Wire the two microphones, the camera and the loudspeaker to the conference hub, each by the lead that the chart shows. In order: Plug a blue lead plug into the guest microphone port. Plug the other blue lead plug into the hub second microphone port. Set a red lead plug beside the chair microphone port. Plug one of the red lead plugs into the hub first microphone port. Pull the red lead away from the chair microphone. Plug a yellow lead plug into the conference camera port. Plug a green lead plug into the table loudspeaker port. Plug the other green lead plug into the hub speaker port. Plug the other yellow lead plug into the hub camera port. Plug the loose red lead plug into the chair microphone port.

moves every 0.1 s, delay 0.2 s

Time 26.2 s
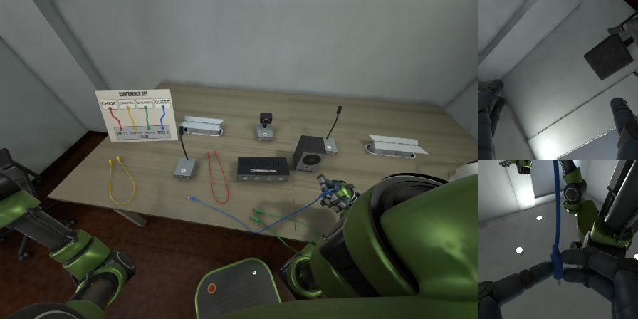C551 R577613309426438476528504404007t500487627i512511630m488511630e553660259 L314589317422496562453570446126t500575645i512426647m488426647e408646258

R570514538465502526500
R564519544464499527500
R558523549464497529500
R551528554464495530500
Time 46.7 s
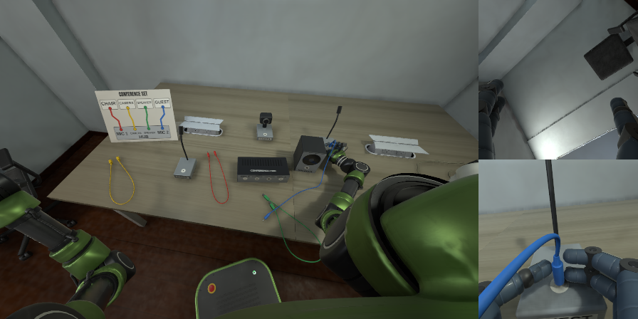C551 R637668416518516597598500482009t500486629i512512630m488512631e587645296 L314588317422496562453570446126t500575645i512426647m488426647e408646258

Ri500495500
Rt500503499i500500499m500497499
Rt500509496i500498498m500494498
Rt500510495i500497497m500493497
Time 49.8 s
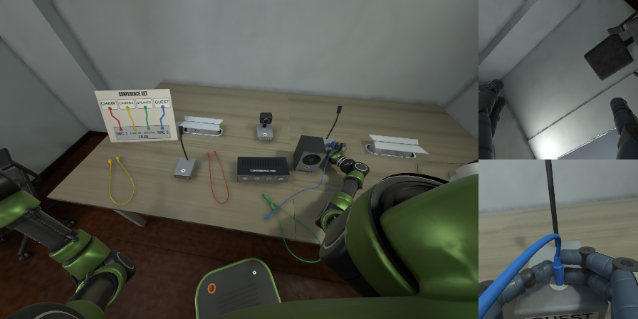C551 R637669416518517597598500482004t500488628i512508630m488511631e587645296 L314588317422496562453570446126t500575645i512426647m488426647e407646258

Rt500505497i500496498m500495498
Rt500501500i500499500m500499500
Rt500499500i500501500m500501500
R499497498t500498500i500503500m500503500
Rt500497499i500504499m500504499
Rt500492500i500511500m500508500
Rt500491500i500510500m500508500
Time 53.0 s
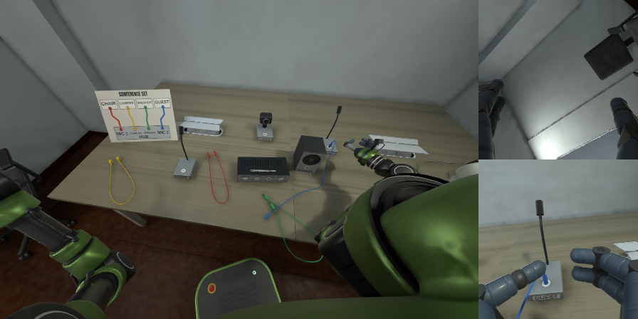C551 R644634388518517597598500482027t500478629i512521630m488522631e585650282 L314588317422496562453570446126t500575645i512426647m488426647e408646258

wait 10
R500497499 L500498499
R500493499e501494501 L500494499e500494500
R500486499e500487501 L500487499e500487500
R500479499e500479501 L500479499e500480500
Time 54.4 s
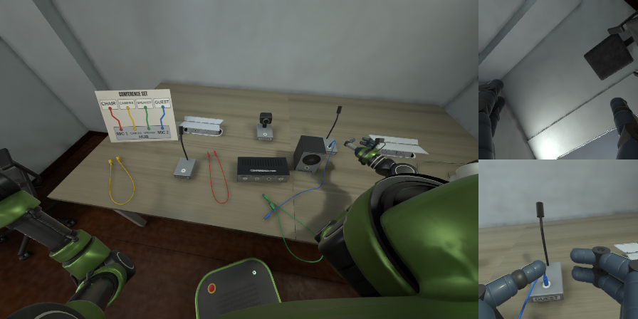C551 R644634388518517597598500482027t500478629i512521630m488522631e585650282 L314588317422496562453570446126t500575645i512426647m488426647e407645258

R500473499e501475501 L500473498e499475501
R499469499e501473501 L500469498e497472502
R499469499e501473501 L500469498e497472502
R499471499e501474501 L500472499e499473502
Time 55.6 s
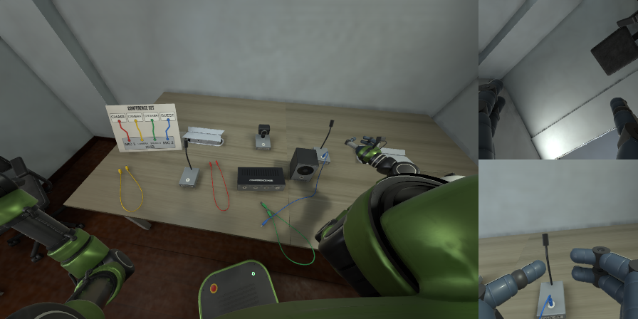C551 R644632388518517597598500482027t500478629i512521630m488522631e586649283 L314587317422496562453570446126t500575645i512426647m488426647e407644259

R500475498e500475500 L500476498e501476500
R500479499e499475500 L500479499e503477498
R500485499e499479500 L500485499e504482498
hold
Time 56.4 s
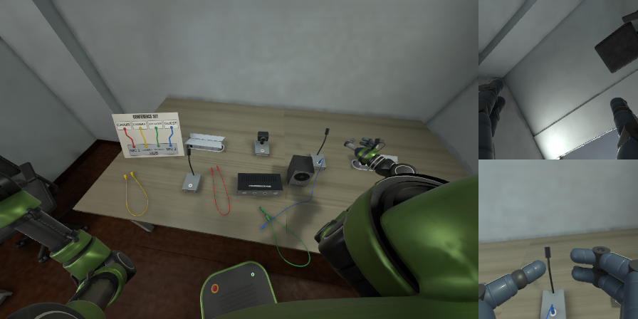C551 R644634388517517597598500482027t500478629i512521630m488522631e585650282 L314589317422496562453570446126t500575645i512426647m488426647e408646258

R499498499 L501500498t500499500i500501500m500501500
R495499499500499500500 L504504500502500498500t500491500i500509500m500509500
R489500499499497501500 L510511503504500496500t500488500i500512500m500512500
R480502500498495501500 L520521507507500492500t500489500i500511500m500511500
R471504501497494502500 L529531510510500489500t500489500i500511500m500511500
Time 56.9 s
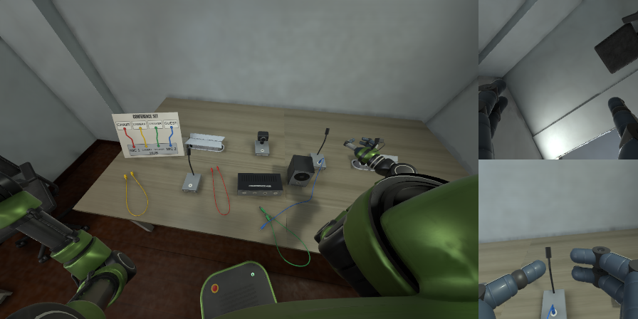C551 R642634388516517597599500484027t500478629i512521630m488522631e585651282 L316590317422496562455572447116t500567646i512434647m488434647e409647258

R461506502496492502500 L539540512513500485500t500489500i500511500m500511500
R454506503495490503500 L547546513515500482500t500489500i500511500m500511500
R450507503495489503500 L553547513516500480500t500489500i500511500m500511500
R448506503494489503500 L556547513516500478500t500489497i500511496m500511496
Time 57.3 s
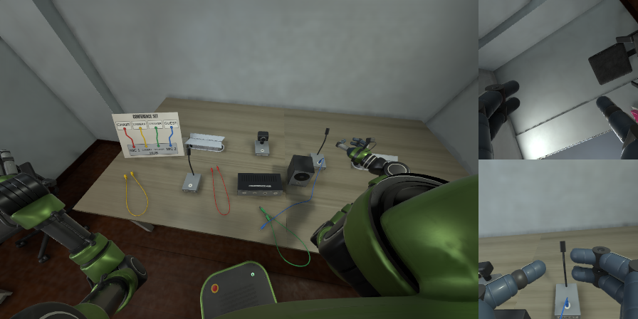C551 R629636389507522597600502492027t500478629i512521630m488522631e580652281 L328604322421500562468585459089t500554646i512448647m488448647e419652254

R448507502494489503500 L557546511515500477500t500489492i500511491m500511491
R447507502494488503500 L558544510515500476500t500488486i500513485m500513485
R447506502494488502500 L560543508514500475500t500488487i500512488m500512488
R447506502494489502500 L561542507513501474500t500489491i500511492m500511492
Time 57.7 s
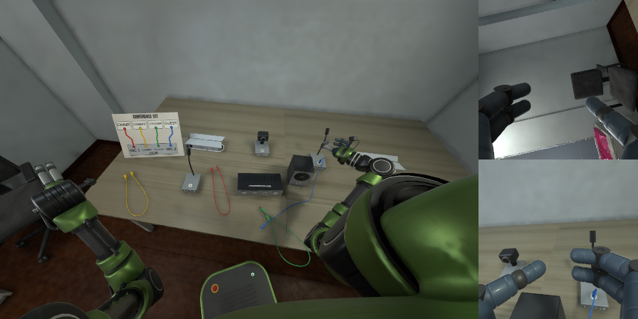C551 R610639391493529595600506506027t500478629i512521630m488522631e575654281 L349620326422510562494597477058t500539638i512464638m488464638e432657246

R448506502493489502500 L562540505511501474500t500489496i500510497m500510497
R448506502493489502500 L562539504509500474500t500491499i500506499m500506499
R448505501493489501500 L563538503507500473500i500505500m500505500
R449506501494489501500 L564538501506500472500t500498499i500502500m500502500
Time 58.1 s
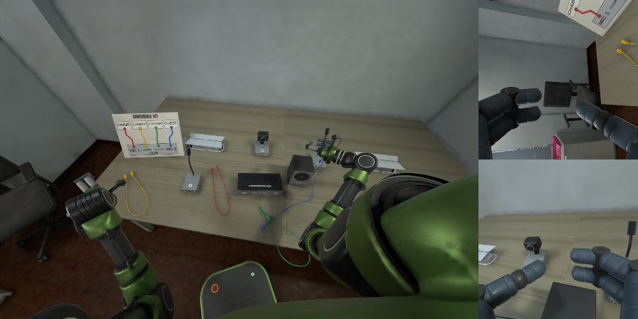C551 R591642392479537591598510518027t500478629i512521630m488522631e570655281 L371636329428525564525596491032t500525630i512476630m488476630e441659236

R449505500494490501500 L564536500504500472500t500494496i500505498m500505498
R450505500493490501500 L564536498501500472500t500499500i500501500m500501500
R450505500493490501500 L563536496499500473500
R451505499493490500500 L563536495497500473500t500502502
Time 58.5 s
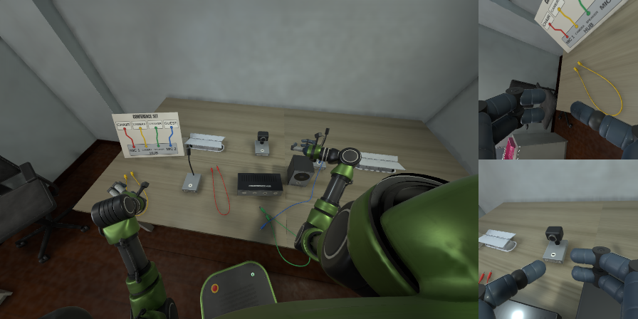C551 R572645392468544584595513529027t500478629i512521630m488522631e566656282 L395650329438544565556583497023t500520628i512480630m488480630e446660228

R451505499494490500500 L563535493494500474500
R451505498494491500500 L563535492492500475500
R450505498494491500500 L563536489490500476500
R450504498494491499500 L562536488488500477500
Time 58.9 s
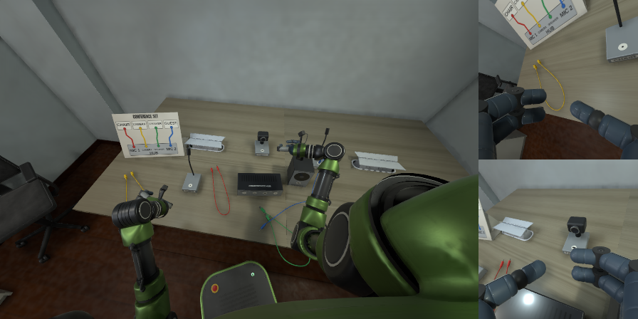C551 R555647392459550576591515539027t500478629i512521630m488522631e563656284 L418663327455565561579561493026t500522629i512479630m488479630e448660222

R450504498494491498500 L562536486486500478500
R450504497494492498500 L561537484484500479500
R450505497494492498500 L560538483482499481500
R449505496494492498500 L559539481480499484500
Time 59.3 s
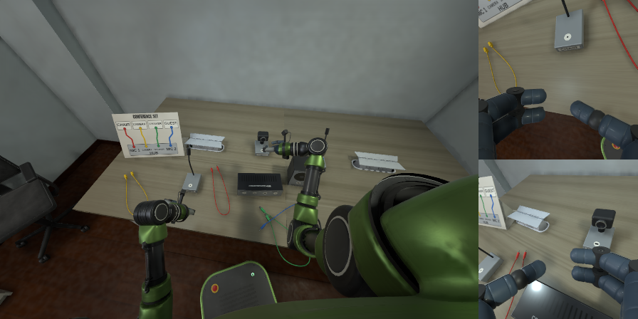C551 R537649392452557567586517547027t500478629i512521630m488522631e559655286 L441677322475584548592536486026t500522629i512479630m488479630e447659219

R448504496494492498500 L558540480478500486500
R448504495494492498500 L555541479477500488500
R451504495495493498500 L549539480478500491500
R457503496496494498500 L542534482480500494500
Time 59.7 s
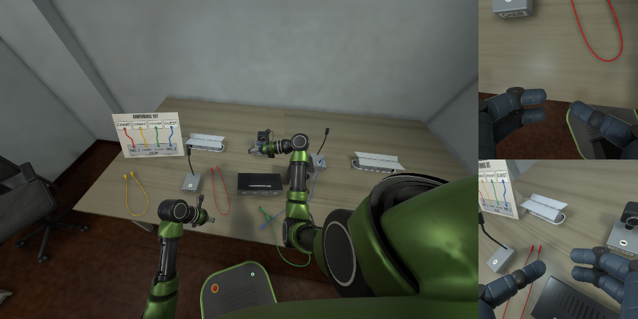C551 R518651391448563558582519554027t500478629i512521630m488522631e555654290 L462692314490597524597515480026t500522629i512479630m488479630e446659221

R467502496497496498500 L532526486485501496500
R477501497498497499500 L522518490489501497500
R488500497 L512510494
R495499498 L505504497497500499500
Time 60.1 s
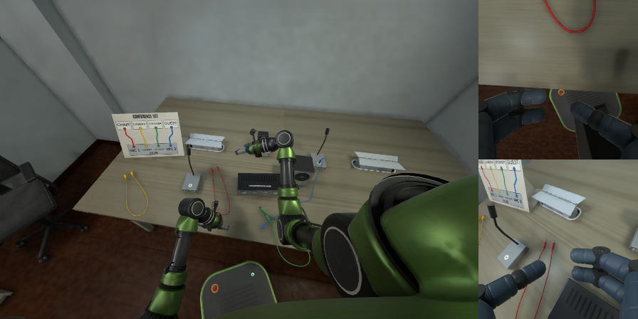C551 R505653390446567552579519558027t500478629i512521630m488522631e551654292 L475702308495600503597506478026t500522629i512479630m488479630e446660226

hold
hold
hold
hold
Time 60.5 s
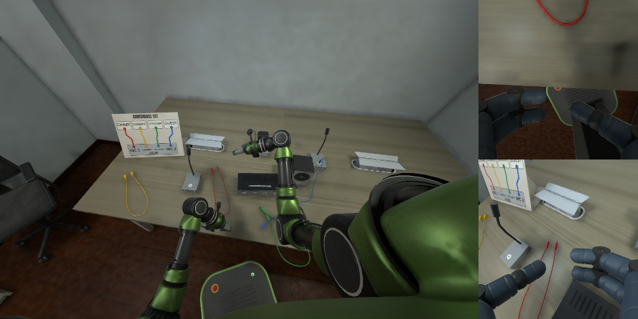C551 R504653389446567551579520558027t500478629i512521630m488522631e551653292 L476704307496600500597504478026t500522629i512479630m488479630e446660227

hold
L499500500
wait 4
B500500494
B501500482
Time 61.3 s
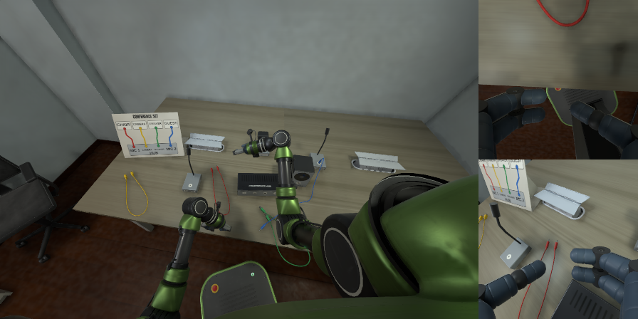C551 R504653389446567551579520558027t500478629i512521630m488522631e551653292 L476704307496600501597504478026t500522629i512479630m488479630e446660227

B502500470
B503500459
B504500448
B505500439
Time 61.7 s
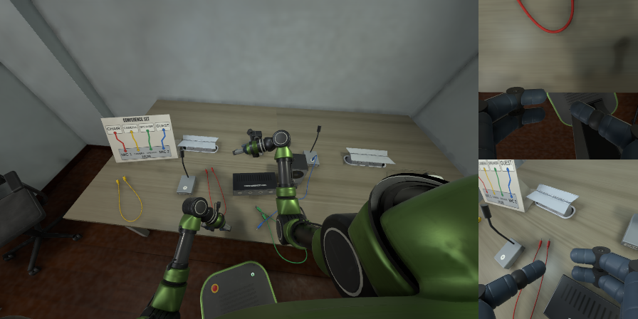C551 R504653390446567551579519558027t500478629i512521630m488522631e551653292 L476704308496600501597504478026t500522629i512479630m488479630e446660227

B505500433
B505500428
B505500424
B505500423
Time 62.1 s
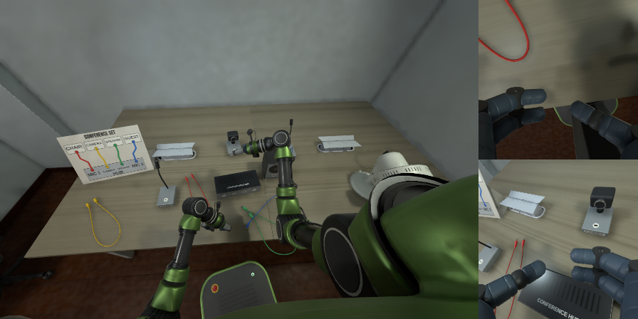C551 R504653389446567551579520558027t500478629i512521630m488522631e551653292 L476704307496600501597504478026t500522629i512479630m488479630e446660227

B505500425
B505500429
B505500434
B504500442
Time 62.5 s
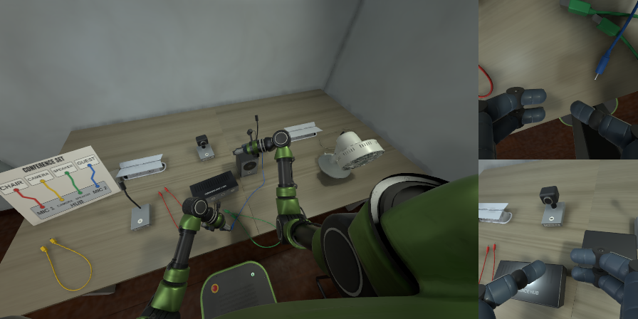C551 R504653389446567551579520558027t500478629i512521630m488522631e551653292 L476704307496600501597504478026t500522629i512479630m488479630e446660227

B503500451
B502500462
B502500473
B501500486
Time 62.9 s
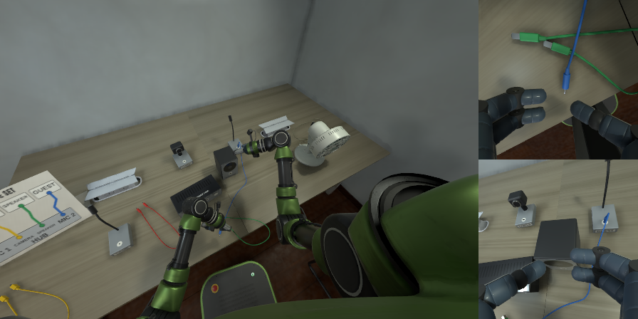C551 R504653389446567551579520558027t500478629i512521630m488522631e551653292 L476704307496600500597504478026t500522629i512479630m488479630e446660227

hold
hold
hold
hold
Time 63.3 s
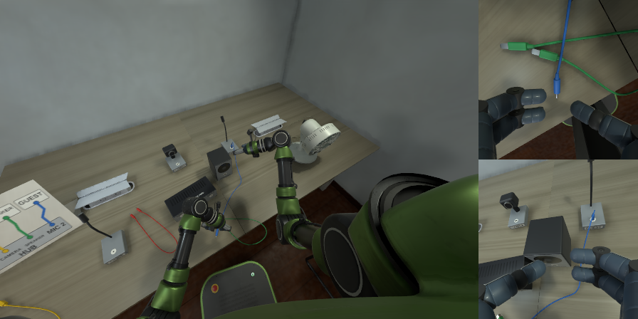C551 R504653389446567551579520558027t500478629i512521630m488522631e551653292 L476704307496600501597504478026t500522629i512479630m488479630e446660227

hold
L499505499500499500500
L499512498500498500500
L498523497501496500500
L497530497502494500500
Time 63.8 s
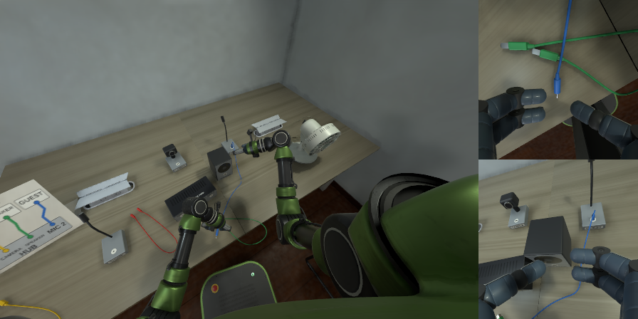C551 R504653389446567551579520558027t500478629i512521630m488522631e551653292 L476705307496600500598504478026t500522629i512479630m488479630e446660226

L497532497501494500500
L497529498501496499500
L498523498
L499518499501499500500
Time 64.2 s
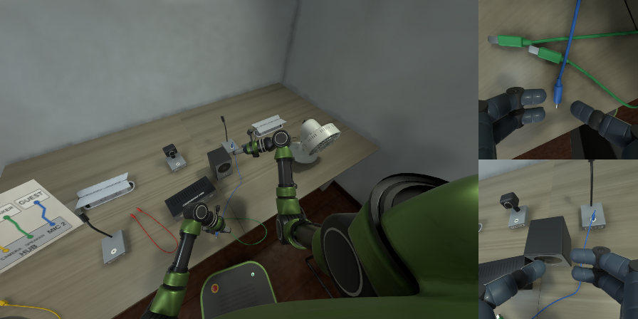C551 R504653390446567551579520558027t500478629i512521630m488522631e551653292 L475715307496600501599504485026t500522629i512479630m488479630e445660224

L500513499
L500509499
Lt500501501
Lt500498501i500504500m500504500
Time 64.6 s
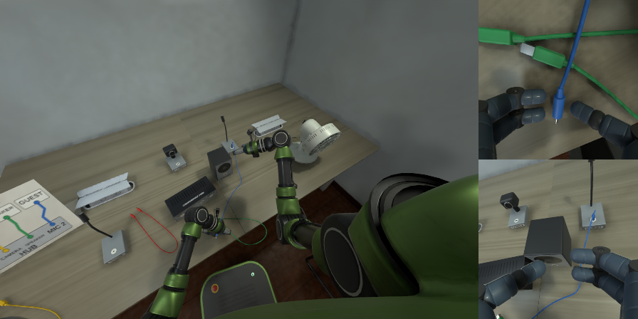C551 R504653390446567551579520558027t500478629i512521630m488522631e551653292 L475721307496600502599504486025t500521628i512479630m488479630e445660223

Lt500498502i500505500m500505500
Lt500498502
Lt500498502i500505500m500505500
Lt500498502i500505500m500505500
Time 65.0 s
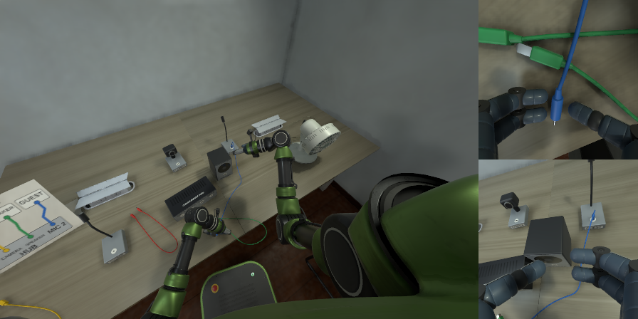C551 R504653390446567551579520558027t500478629i512521630m488522631e551653293 L475721307497600502599504486019t500518627i512482630m488482630e445660224

Li500505500m500505500
Lt500498502i500505500m500505500
Li500505500m500505500
Lt500502502i500501500m500501500
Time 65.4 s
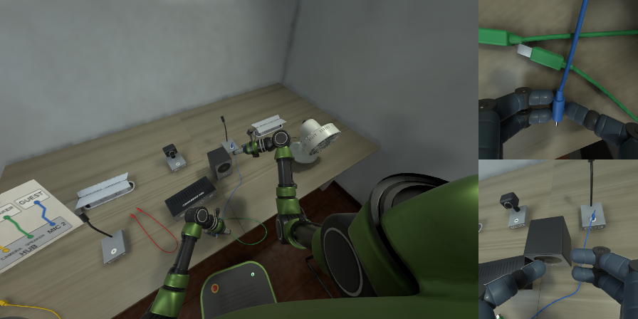C551 R504653390446567551579520558027t500478629i512521630m488522631e551653293 L475721307496600502599504486010t500515627i512488631m488488630e445660224

Lt500499500i500502498m500501498
Lt500496498i500503497m500503497
Lt500495498i500504497m500504497
Li500504498m500504498
Lm500504499
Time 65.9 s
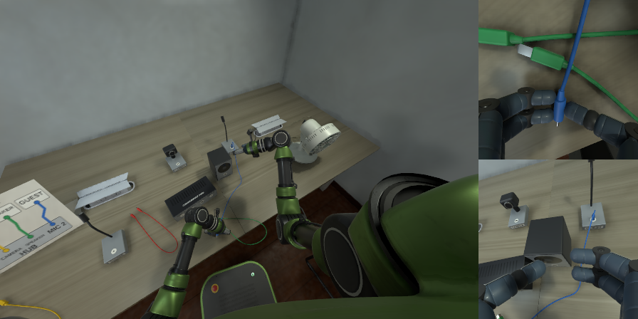C551 R504653390446567551579520558027t500478629i512521630m488522631e551653292 L475722307496600502599504486008t500514626i512489630m488489629e445660223

hold
L499501498
L499500498
L499496498
L499491498
L500481499
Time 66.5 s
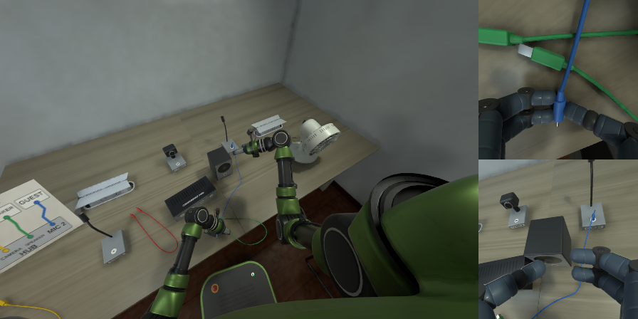C551 R504653390446567551579520558027t500478629i512521630m488522631e551653292 L475721307496600502599504486007t500514626i512489630m488489630e445660223

L500473499
L500465499
L500463499
L500469500
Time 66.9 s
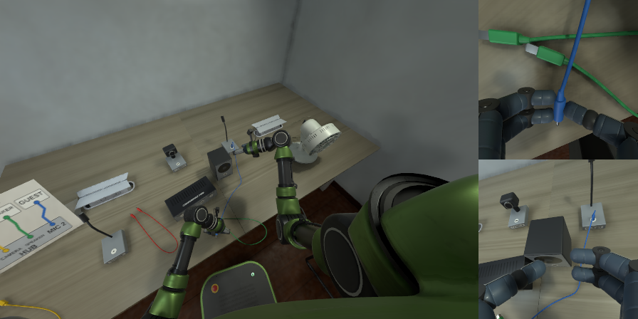C551 R504653390446567551579520558027t500478629i512521630m488522631e551653292 L475715307496600502599504486007t500514627i512489630m488489630e445660223

L500478499
L500488499
hold
hold
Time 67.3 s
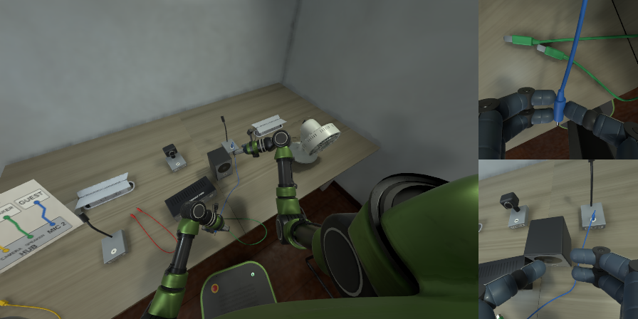C551 R504653390446567551579520558027t500478629i512521630m488522631e551653292 L474704307496600502599504486007t500514627i512489630m488489630e445660223

hold
R496501497499499499500 L499497502503502501500
R490504495498498499500 L499494505507505501500
R480508491496496498500 L498489510514511503500
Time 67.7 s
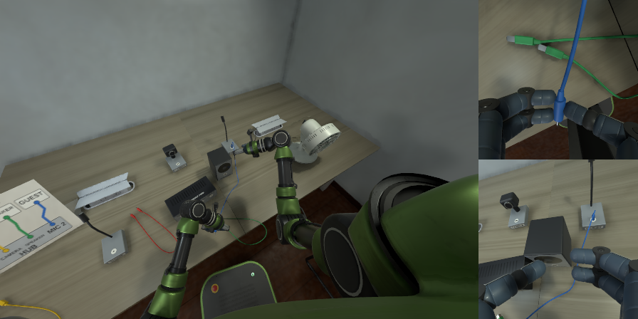C551 R503653389446567551579520558027t500478629i512521630m488522631e551653292 L474704307496600503599505486007t500514627i512489630m488489630e445660224

R471512488493494496500 L497485514520517505500
R461516484491492494500 L496481519525523507500
R455520481490491493500 L495480523528528509500
R450522479490490492500 L495480526527532511500
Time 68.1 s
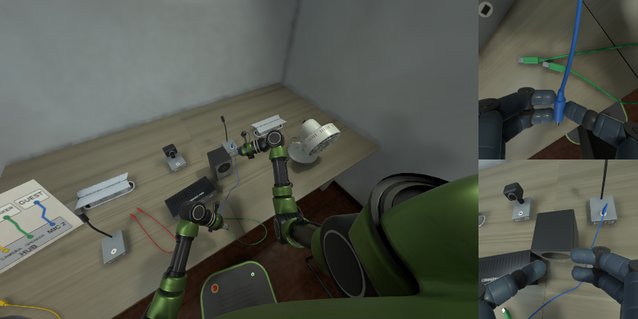C551 R494657386446573542576521562027t500478629i512521630m488522631e548653294 L473699312493597525594515469007t500514627i512489630m488489630e445659221

R449522478490491492500 L496483526525535513500
R449522478490491491500 L498487526522538514500
R450522478491492490500 L499492525519540514500
R452522478492493490500 L501497524516541515500
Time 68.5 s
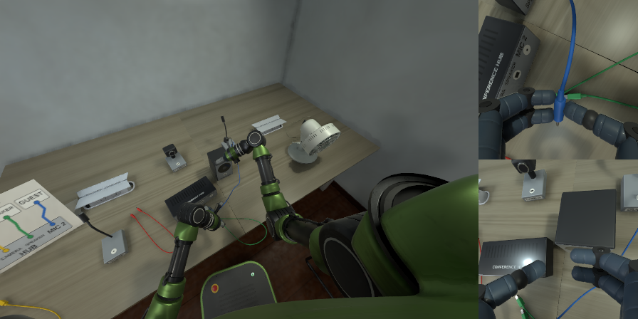C551 R476666378450583526570522568027t500478629i512521630m488522631e540651297 L472692323498583556571541443007t500514627i512489630m488489630e445659219

R454523480492495490500 L502502522513541515500
R458525482492496490500 L503506521511542515500
R463527485492498490500 L503509519509543515500
R469530489493500490500 L502512518508543516500
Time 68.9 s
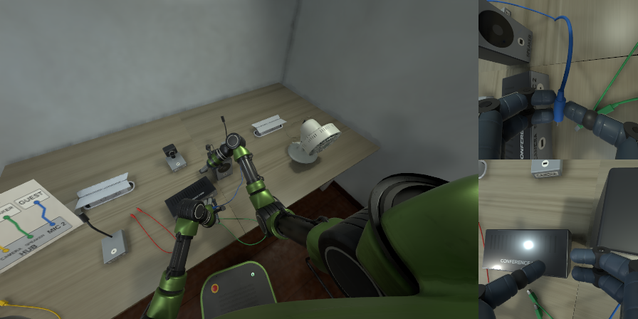C551 R460675371460590513568520571027t500478629i512521630m488522631e531647301 L473692332516573567527562426007t500514627i512489630m488489630e446660224

R475531494493503491500 L501514517507543516500
R482530498494504492500 L501515516507542516500
R489527501495505493500 L500517515507539516500
R494521503497504495500 L500521512506533514500
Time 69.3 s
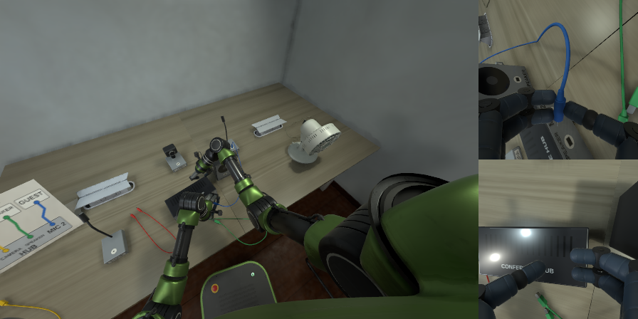C551 R450686368471596505572518567027t500478629i512521630m488522631e524643304 L474697338536571560475569433007t500514627i512489630m488489630e447660232

R498514503498503497500 L499524510506526511500
R500507501 L499526506504517508500
L500525503503509505500t500495498i500504499m500505498
R500500499500501500500 L500521500
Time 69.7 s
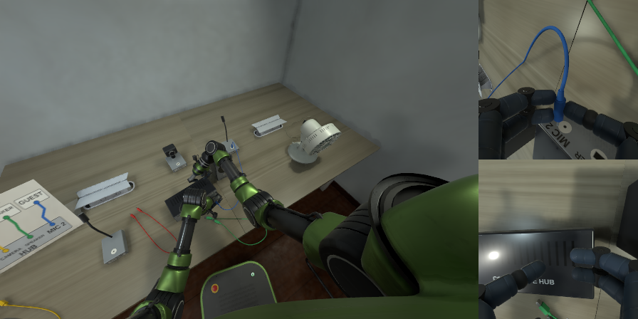C551 R449692369476597503575517564027t500478629i512521630m488522631e522641306 L474706342545574550444567452007t500514627i512489630m488489630e448659237

L500515499501501501500
L500509499
hold
hold
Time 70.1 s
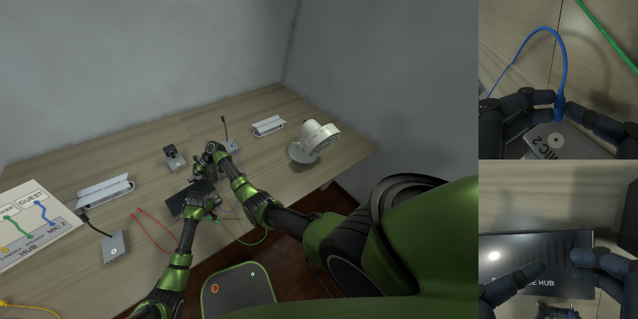C551 R448693369476597503576517563027t500478629i512521630m488522631e522641306 L474712342545574550441567455007t500514627i512489631m488490630e448659237

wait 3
L501499499
hold
hold
R501505498 L499498501500501500500t500494497i500505498
R501512498 L496497503
R501519497 L494496506499502499500
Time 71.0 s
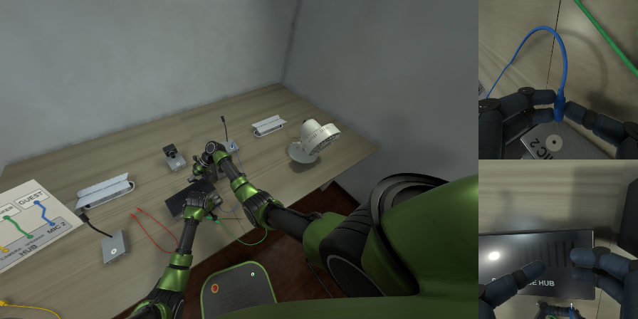C551 R448693369476597503576517563027t500478629i512521630m488522631e522641306 L474712342545574550441567455007t500514627i512489631m488490630e448659237

R501521497 L492496507
R501520497 L492496508499502500500
R500517498 L493497508499502500500
R500513498 L495499508
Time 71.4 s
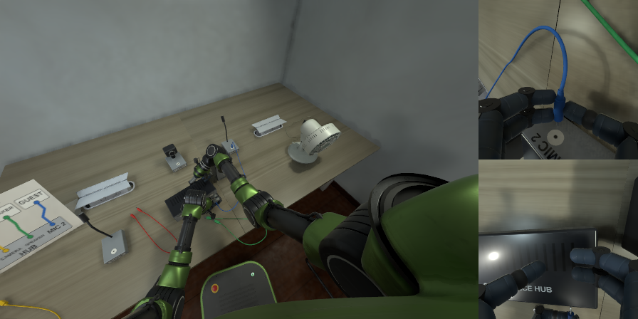C551 R449699369476597503576517563027t500478629i512521630m488522631e522641306 L472711345547574548440567455007t500513627i512489631m488490630e448659240

R500509499 L497501507
R500508498m500500501 L498502507
Rm500501503 L497503507
Rm500502504 L496501506
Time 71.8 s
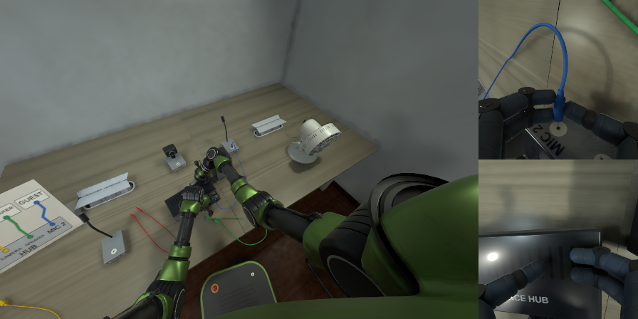C551 R448703369476597503576517563026t500478629i512521630m488520628e521641306 L470711348548574547440566456007t500513627i512489631m488490630e447658244

Rm500503505 L496500505
Rm500503506
L499499501
Rm500504507
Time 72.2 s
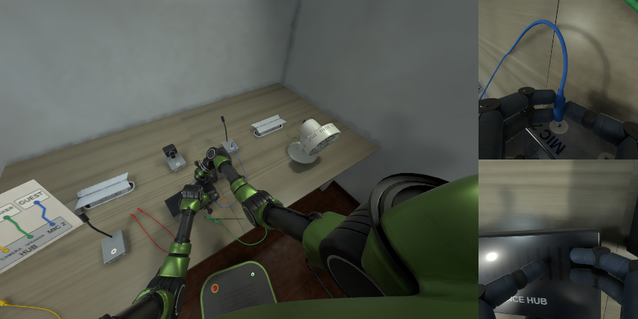C551 R448703369477597503576516563025t500478629i512521630m488520627e521640307 L468712350548575547440566456007t500513627i512489631m488490630e447658246

Rm500504507
hold
Rm500505507 Lt500493496i500506497m500505498
L498499502500501500500t500491495i500508496m500507497
Rm500506507 L496499504500502500500t500491494
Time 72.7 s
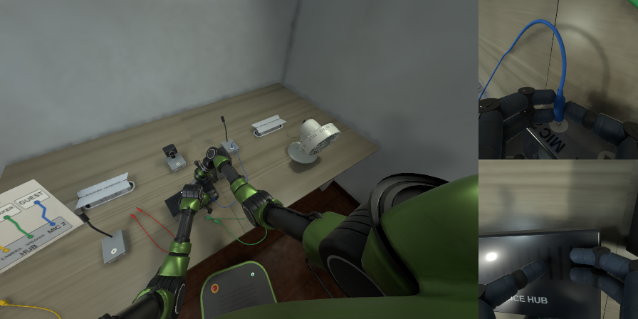C551 R448703369477597503576516563026t500478629i512521630m488520629e521640307 L468712350547574547440566456007t500513627i512489631m488490630e447658246

Rm500506507 L494499505500503501500t500490494i500509495
Rm500506507 L494500506500503501500
L495500506
Rm500507507 L497501506
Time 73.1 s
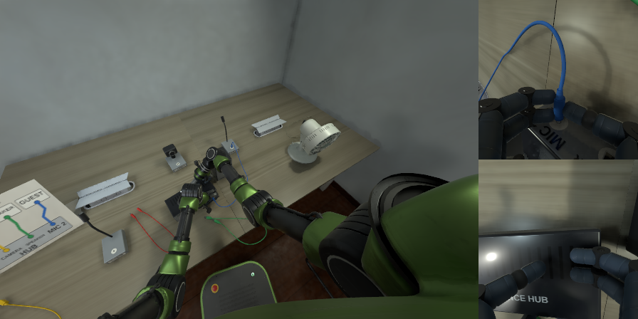C551 R448702370477597504576516563026t500478629i512521630m488520630e521640307 L467712351548575545438566457006t500513627i512489631m488490630e447658248

L497499504501500500500
L497497504
L496497503
Rm500508506 L495497502
